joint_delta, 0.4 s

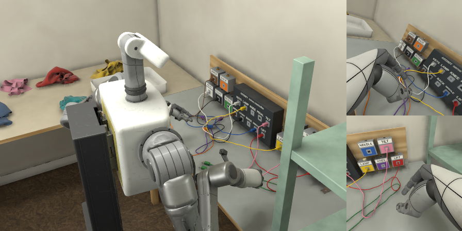R joints 5 24 -54 138 -16 -81 96, 443 -38 945, 23 60 -77, 93 -36 0, 12, tips 15 31 134, 17 71 135, 7 47 80, -11 43 71. L joints -39 46 -13 140 -37 -57 151, 381 421 981, 83 -22 -51, -26 -97 0, 13, tips 15 -30 134, 16 -71 135, 7 -47 80, -11 -43 71. Torso joints 790. Base. Camera -159 -1010 1916, 26 81 -52, 94 -33 -4

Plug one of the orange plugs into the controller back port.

R501498499499499498500501t500500499i500500501m500500500r500500499 L499500502498501502502501t500500500i500501500m499500500r500500499 B500515503
